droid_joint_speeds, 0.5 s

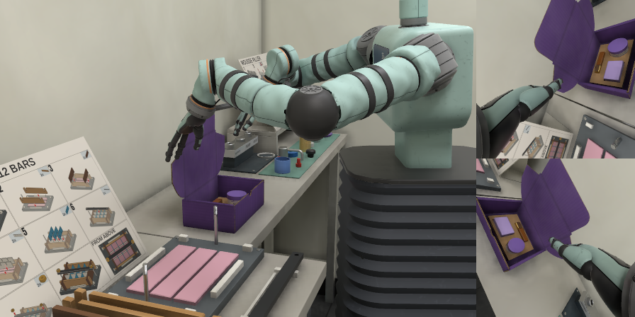R joints 58 49 -50 132 104 -140 133, 386 -146 1005, -19 -10 -98, 98 -5 -19, 20, tips 57 74 73, 27 107 94, 5 107 103. L joints 63 54 -50 99 90 -87 36, 535 176 1006, -3 22 -97, -75 65 17, 24, tips 58 -74 73, 26 -107 95, 5 -113 100. Torso joints 297. Base. Camera 359 1363 1335, 6 -96 -26, -100 -6 -1

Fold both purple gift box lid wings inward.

[-0.12, 0.04, 0.30, -0.21, -0.16, 0.05, -0.77, 0.72, 0.004, -0.004, 0.002, 0.001, 0.003, -0.002, 0.000, 0.032, -0.014, 0.16, -0.19, -0.06, -0.18, -0.09, -0.05, -0.08, 0.75, 0.002, 0.002, 0.001, -0.001, 0.002, 0.003, 0.000, -0.014, -0.008, -0.001, 0.000, 0.000, 0.000]
